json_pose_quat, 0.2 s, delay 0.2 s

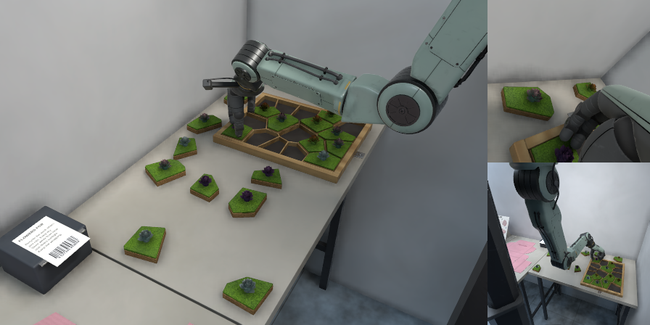R 600 216 46, 0 0 -100, 95 -32 0, 43, tips 19 23 148, 31 85 150, 8 86 150, -14 49 77. Base. Camera -337 622 671, 73 -33 -59, -40 -92 2
{"arm": {"position": [0.600, 0.216, 0.046], "rotation": [0.000, 0.812, 0.584, -0.001], "gripper": 0.043, "thumb": [0.019, 0.023, 0.148], "index": [0.031, 0.085, 0.150], "middle": [0.008, 0.086, 0.150], "ring": [-0.014, 0.049, 0.077]}, "base": [0.000, 0.000, 0.000]}

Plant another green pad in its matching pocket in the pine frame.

{"arm": {"position": [0.606, 0.219, 0.079], "rotation": [0.001, 0.814, 0.581, 0.000], "gripper": 0.041, "thumb": [0.019, 0.025, 0.148], "index": [0.030, 0.086, 0.150], "ring": [-0.013, 0.049, 0.079]}}
